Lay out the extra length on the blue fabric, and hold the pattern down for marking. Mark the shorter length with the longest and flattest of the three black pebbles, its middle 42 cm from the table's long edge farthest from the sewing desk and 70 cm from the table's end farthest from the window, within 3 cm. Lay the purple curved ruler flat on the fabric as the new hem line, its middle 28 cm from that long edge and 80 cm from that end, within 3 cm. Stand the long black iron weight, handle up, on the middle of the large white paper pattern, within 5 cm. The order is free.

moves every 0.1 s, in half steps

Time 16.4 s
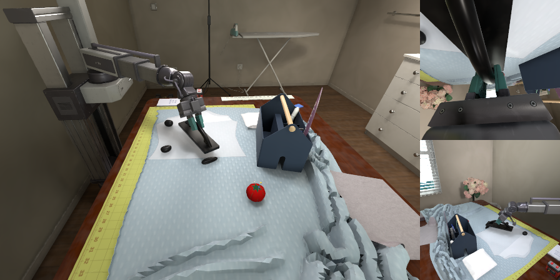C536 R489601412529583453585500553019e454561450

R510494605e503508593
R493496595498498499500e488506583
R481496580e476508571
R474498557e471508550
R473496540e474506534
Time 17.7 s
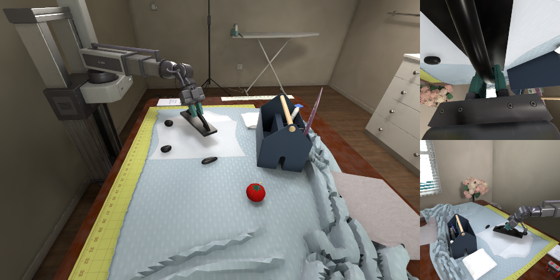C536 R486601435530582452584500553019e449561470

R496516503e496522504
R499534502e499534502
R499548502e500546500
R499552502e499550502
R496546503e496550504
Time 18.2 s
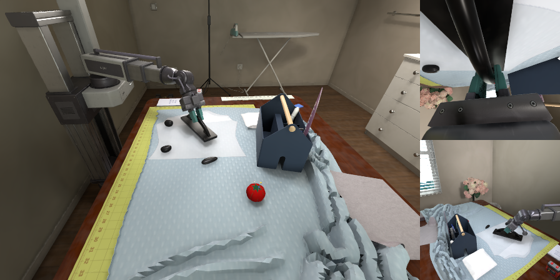C536 R487609435530582452584500553019e449569470

R496532503e494544508
Re497524501
Re499512502
R499500502500500500500e496508504
Re501508498
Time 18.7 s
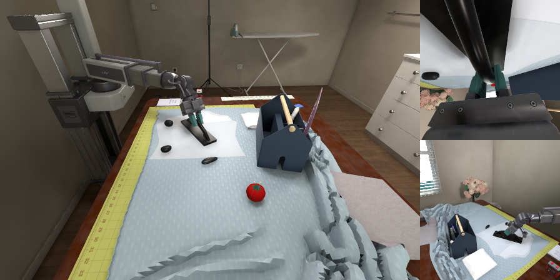C536 R486613436531582451585500553019e449573471

hold
R499492502
Re500500500
Re500502500
Re500508500
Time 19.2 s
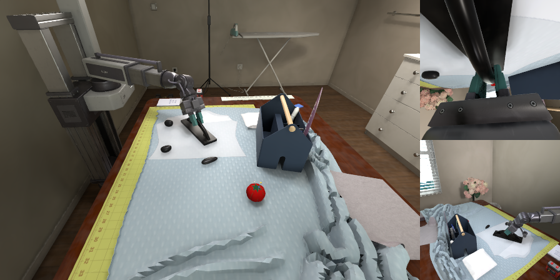C536 R486612436531582452585500553019e449572471

Re500508500
Re500508500
R499506502500500500530e500508500
hold
hold
R497500501
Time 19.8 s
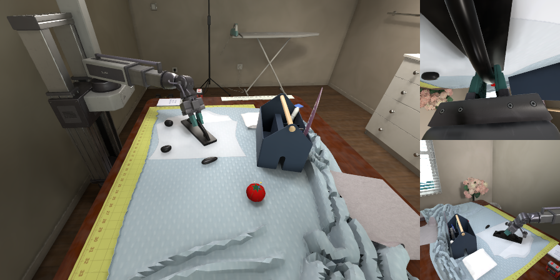C536 R486613436531582451585500553019e449573471

hold
hold
hold
hold
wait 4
R500496500
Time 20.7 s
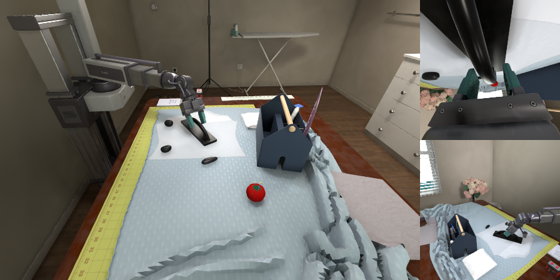C536 R486613436531582451585500553049e449573471

R500484500e500484500
R500466500e500468500
R500450500e499454502
R500442500e498448504
R500446500e499448502
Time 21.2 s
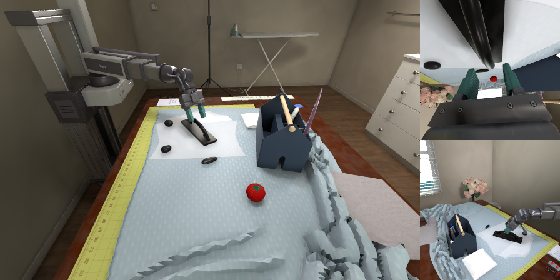C536 R486604436531582451585500553049e449565471

R500458500e501458498
R500476500e501476498
hold
hold
hold
B500493500
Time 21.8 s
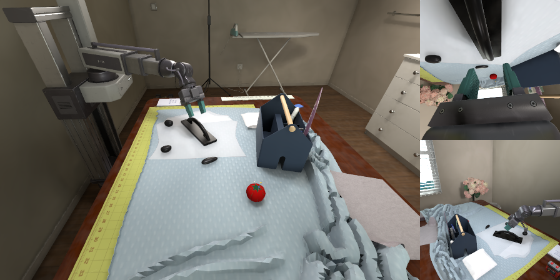C536 R486600436531582452585500553049e449560471

B499481500
B499466500
B499453500
B499444500
B498439500
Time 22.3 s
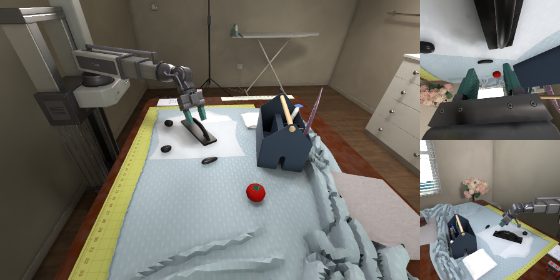C536 R487600417531582451585500553049e450560452

B498439500
B499442500
B499449500
B499460500
B499474500
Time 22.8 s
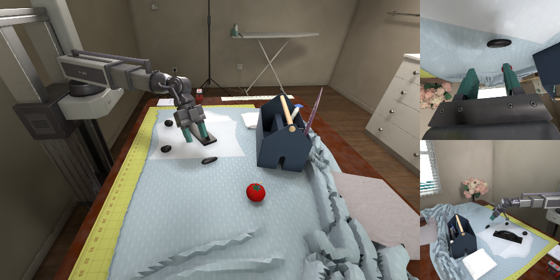C536 R488600390531582452585500553049e451560423

B499489500
hold
hold
hold
hold
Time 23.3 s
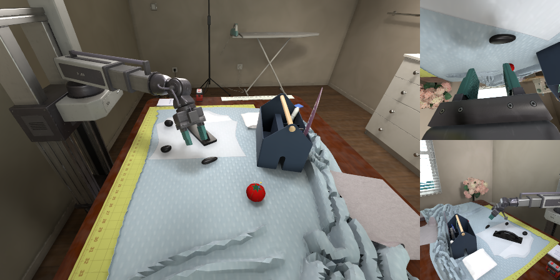C536 R488600386531582452585500553049e451560421

hold
R500502500505506498510
R501506498510512494500
R503508499519520489500
R504510500525526486500
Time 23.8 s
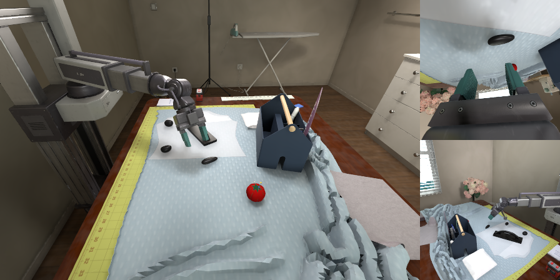C536 R488601385530584456589492545059e452560419

R506514501533536483500
R507514499538542481500
R509514500541544480500
R510512503541546480500
R510510503542546483500
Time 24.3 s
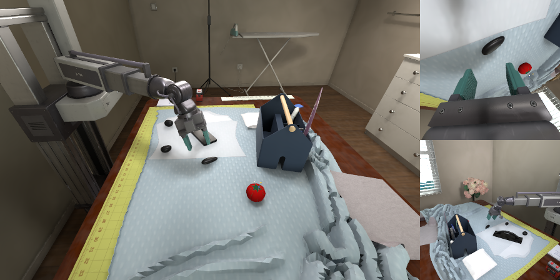C536 R490604386532590471595470510059e453560412

R513508502541546485500
R514506503543546485500
R516504503545546486500
R515502505544546488500
R518498504546546489500
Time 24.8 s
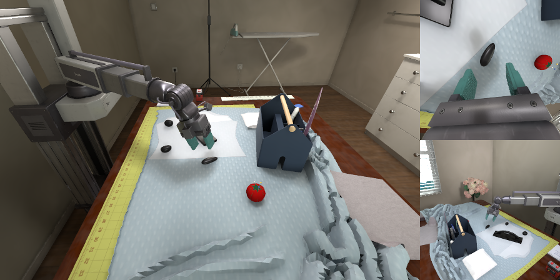C536 R494605387536593493583464457059e455560404

R518496504545546491500
R519494503546544492500
R518492504547544494500
R518490504546542496500
R517488502541538498500
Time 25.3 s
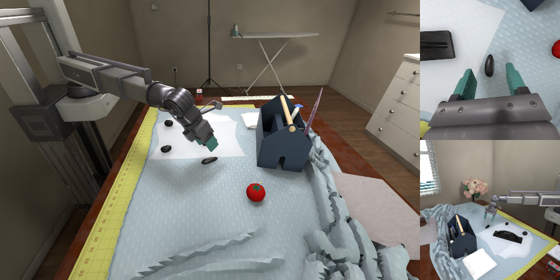C536 R498603387543589514558485420059e457560396

R515488501535530497500
R513490502528524498500
R508494502521516499500
R504496500511508501500
R503498499504504500500
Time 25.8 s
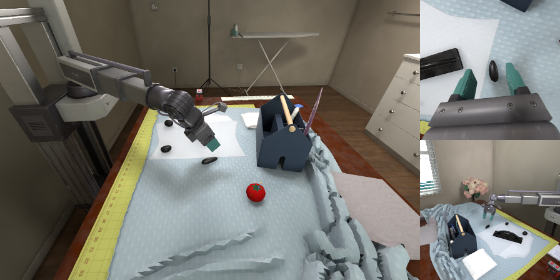C536 R501602388546586523544500410059e458560391

hold
R500500500500500500500
hold
R500504500
R500516500e500516500
R500536500e500532500
R500552500e502546501
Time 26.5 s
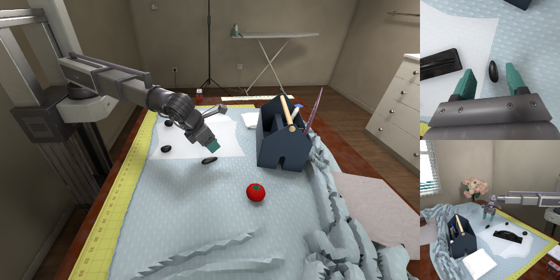C536 R501604388546586523544500410059e458563391

R500562500e504552502
R500562500e504550502
R500562500e504550502
R500554500e500550500
R500540500e496544498
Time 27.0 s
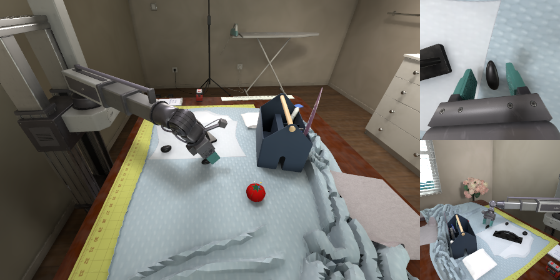C536 R501617388545586522544500410059e459575392

hold
hold
hold
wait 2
R500500500500500500460
R500500500500500500460
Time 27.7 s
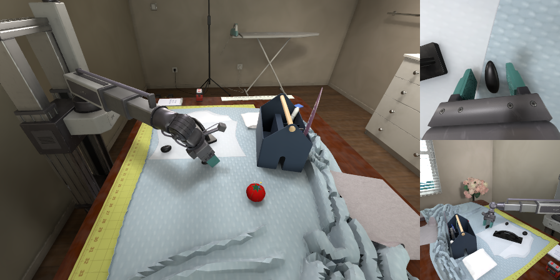C536 R501620388546586523544500410059e458578391

R500500500500500500460
hold
R500500500500500500460
R500500500500500500460
R500500500500500500463
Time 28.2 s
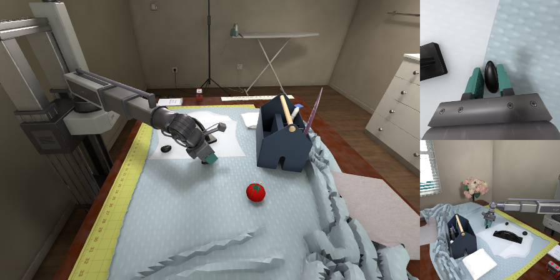C536 R501620388546586523544500410027e458578391

hold
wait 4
R500498500
R500486500e500486500
R500470500e500470500
R500458500e500458500
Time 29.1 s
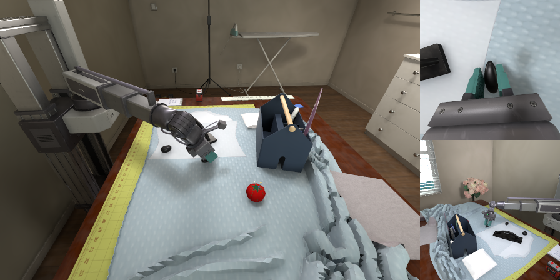C536 R501618388546586523544500410026e458576391

R500462500e500462500
R500476500e500476500
hold
hold
hold
R509502487500504500500
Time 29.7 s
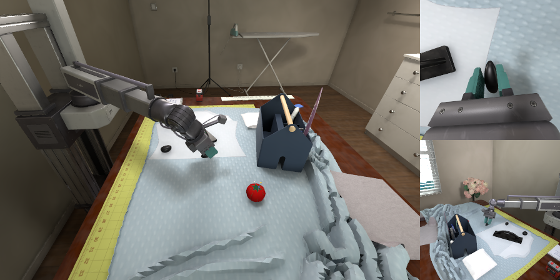C536 R501612388546586523544500410026e458571391

R521500470500510500500
R539500448500518500500
R549500433500524500500
R555500425500526500500
R554500426500526500500
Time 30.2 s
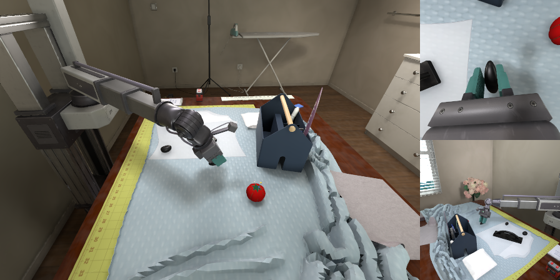C536 R509612375549586516531501405026e466571383

R546500438498522499500
R535500452498516499500
R517500475
R505500489500504500500
hold
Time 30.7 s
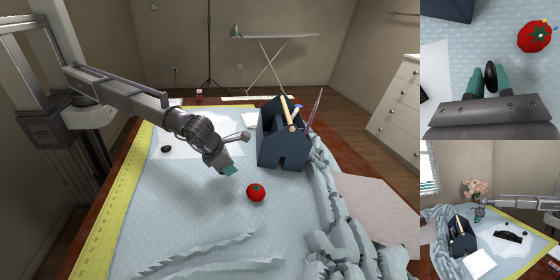C536 R517612365550586510520500402026e472571376

R500500500
hold
hold
hold
R499500502
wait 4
R500510500e500512500
R500526500e500526500
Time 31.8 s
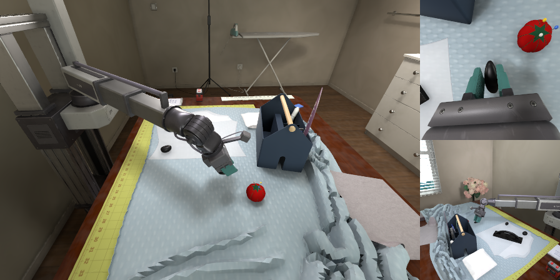C536 R516612365550586510519500402026e472571376

R500540500e500540500
R500540500e500542500
R500528500e500530500
hold
hold
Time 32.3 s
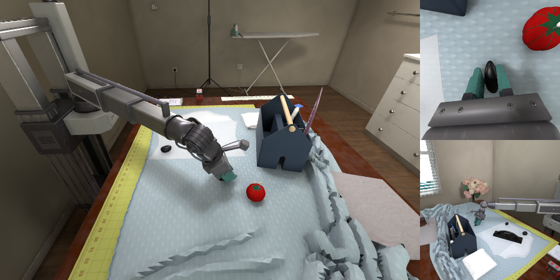C536 R516620365550586510519500402026e472578376

hold
hold
R500500500500500500523
hold
hold
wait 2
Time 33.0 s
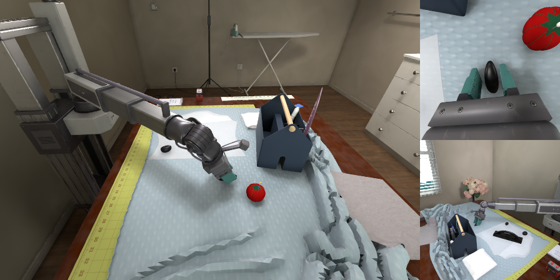C536 R516620365550586510519500402042e472578376

hold
hold
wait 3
R500496500
R500488500e500488500
R500472500e500474500
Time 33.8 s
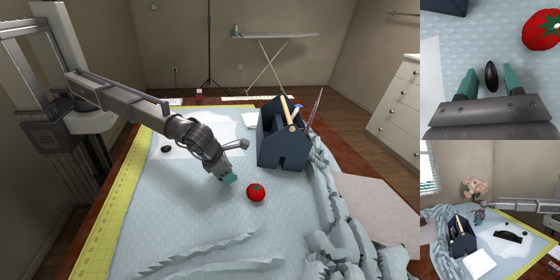C536 R516619365550586510519500402049e472577376

R500456500e500460500
R500444500e497450501
R500434500e494448499
R500438500e496450500
R500438500e497450501
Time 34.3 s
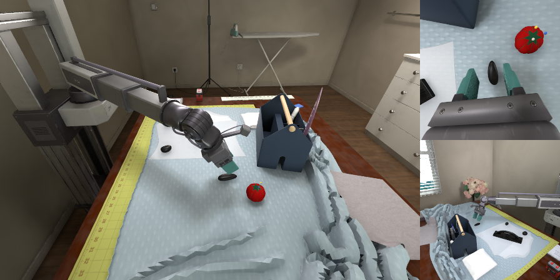C536 R516606365552585510519500402049e472566376

R500440500e500450500
R500440500e500450500
R500440500e498450499
R500442500e500450500
R500442500e500450500
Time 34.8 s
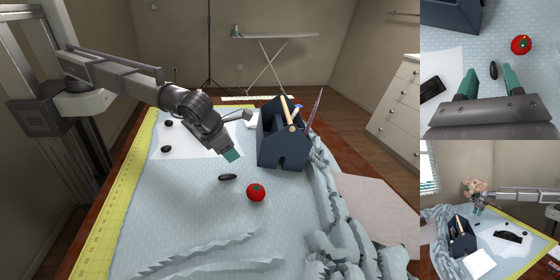C536 R516594365552585510519500402049e472554376

R500446500e502450501
R502458501e505456503
hold
R500494500
hold
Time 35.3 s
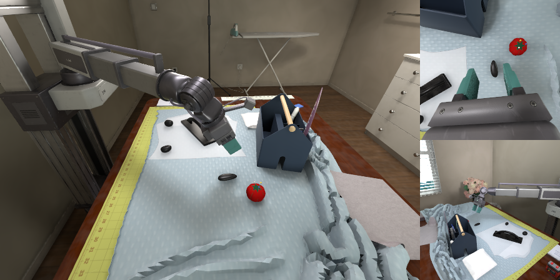C536 R517587365550586510519500402049e473545376

hold
hold
R512496517497504496509
R525492535497508492500
R544488560495512487500
R558484573495516482500
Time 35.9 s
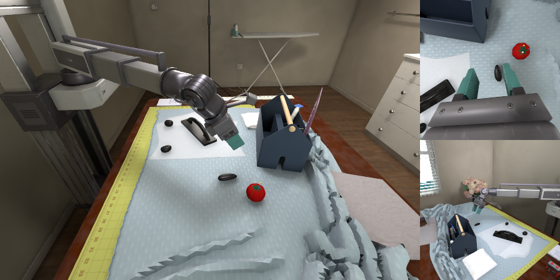C536 R521586371555584506515498401050e474545383

R568480580496518480500
R571476582497518479500
R576474577498516477500
R579472575499514475500
R584470566502514474500
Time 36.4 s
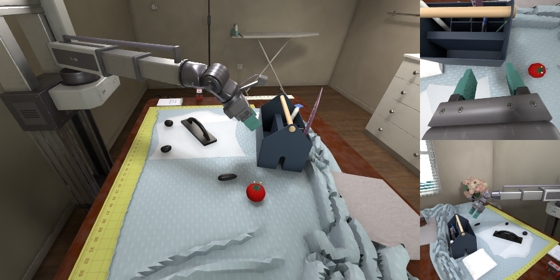C536 R538581390568573496500494400058e483545403

R588470557503514472500
R594468544504514473500
R601468530503512475500
R604470507503512479500
R602474483504510482500
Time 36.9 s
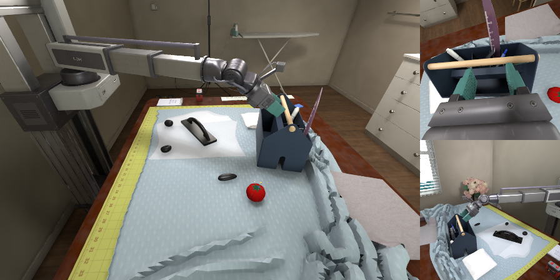C536 R561574399581558489488497401058e499545414

R583482472504508488500
R562488470502506492500
R532494480
hold
R501500498
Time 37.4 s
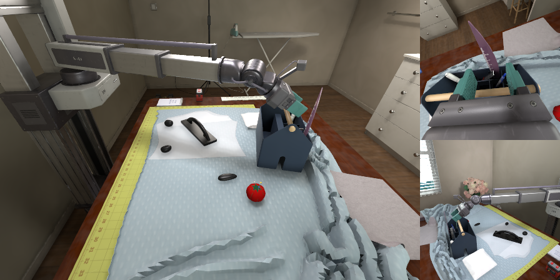C536 R574571394583553486484500401058e510545410

hold
hold
R513500497
R529500496
R548502493
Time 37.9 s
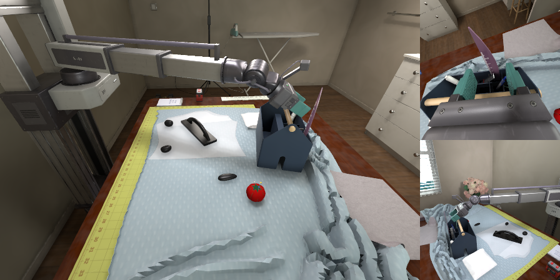C536 R577571393584553486484500401058e512545409

R558502491
R554500491
R541500493
R522500495
hold
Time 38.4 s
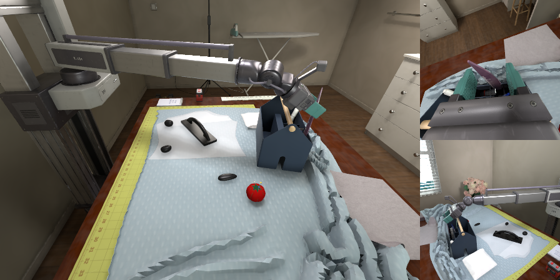C536 R587571392583553486484500401058e523545407

hold
R498500499501500498460
R500500500501500498460
R500500500500500500460
hold
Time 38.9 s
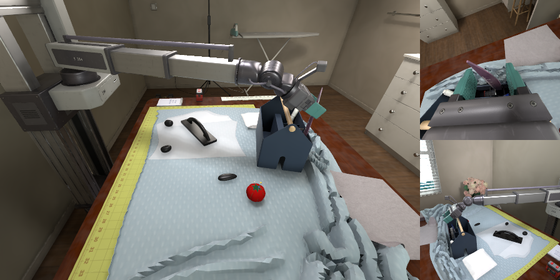C536 R587571392584553486484500401058e523545407

hold
R500500500500500500460
R500500500500500500460
R500500500500500500464
hold
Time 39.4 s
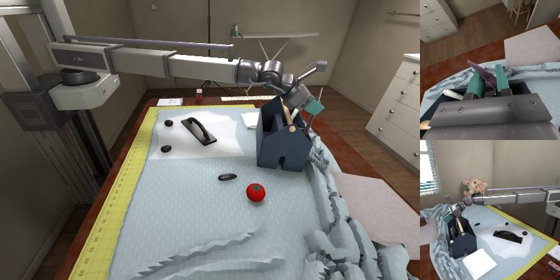C536 R587571392584553486484500401023e523545407

hold
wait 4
R500498500
R500490500e500490500
R500478500e500478500
R500464500e500464500
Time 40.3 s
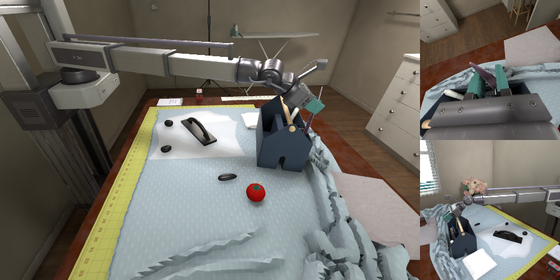C536 R587569392584553486484500401023e523544407

R500452500e500456500
R500442500e497450501
R500436500e496450500
R500438500e496450500
R500442500e498450499
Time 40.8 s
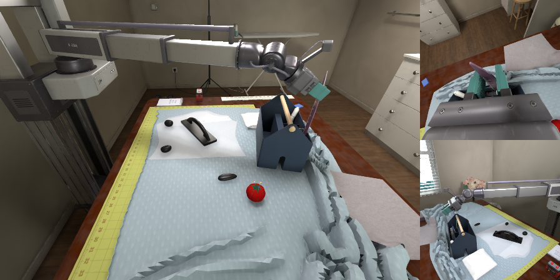C536 R587557392585551486484500401023e523532407

R500442500e500450500
R500442500e500450500
R500444500e500450500
R500442500e500450500
R500444500e500450500
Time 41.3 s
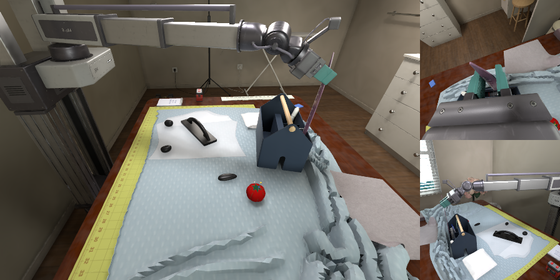C536 R587544392585551486484500401023e523519407

R500442500e500450500
R500444500e500450500
R500442500e500450500
R500444500e500450500
R500444500e500450500
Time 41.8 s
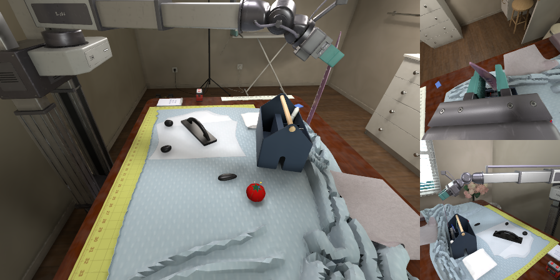C536 R587532392585551486484500401023e523507407

R500448500e500450500
R500456500e503452499
R500470500e503464499
R500486500
hold
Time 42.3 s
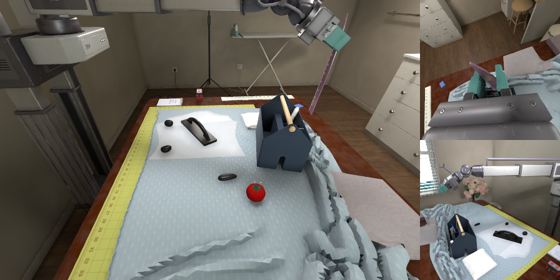C536 R587523392584553486484500401023e523497407

hold
R504500478500502500500
R509502451501504503500
R508508417499506506500
R497514398498506513500
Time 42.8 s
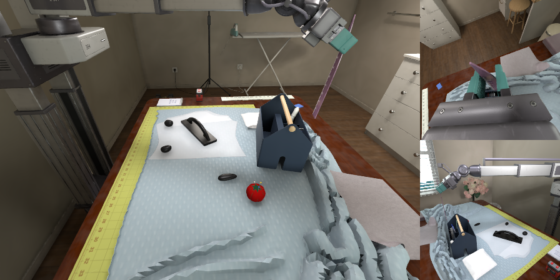C536 R588524384583554485482500402023e525497401

R471524392497506521500
R445532399496504527500
R424542409495502533500
R417546419497500538500
R414548431498498541500
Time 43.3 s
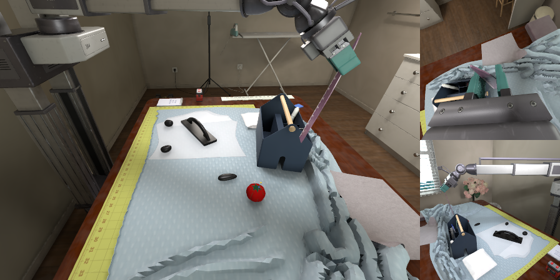C536 R575531360568570481480492402023e520497382

R412546439499496542500
R411542450501496543500
R411538454501496543500
R410534460501498543500
R409530462503498544500
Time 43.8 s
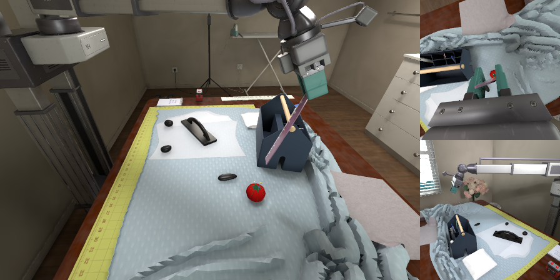C536 R554541348541589483487487402023e513497370

R408526466505498545500
R407520467505498545500
R405516471506498543500
R405510476507500544500
R403506479510500543500
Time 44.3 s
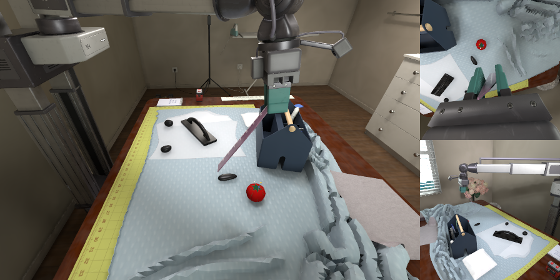C536 R531545340508599488493488401023e507497361

R405500480510502543500
R406496483510502543500
R409490486511502541500
R408486488513504542500
R411482492514506540500
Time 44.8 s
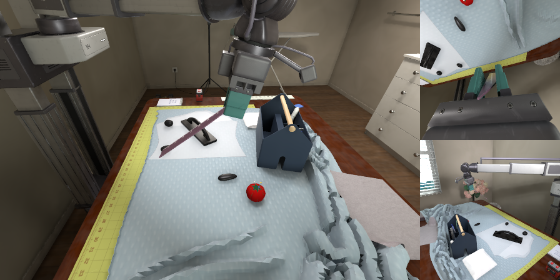C536 R509544336474597497494495400023e502497353

R424480496510506534500
R442484500507504526500
R468490502504502515500
R487494503
hold
